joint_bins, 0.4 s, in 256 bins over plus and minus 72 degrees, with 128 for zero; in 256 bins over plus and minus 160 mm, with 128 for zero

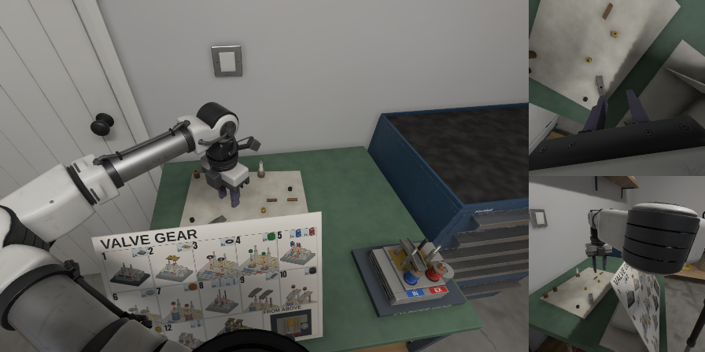R joints -61 96 87 115 -96 -90 -7, 684 22 162, 0 0 -100, -73 -68 0, 35. Torso joints 683. Base. Camera 251 -11 657, 71 -10 -70, -13 -99 0

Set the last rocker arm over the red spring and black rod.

123 120 137 118 138 134 154 82 131 128 128 128
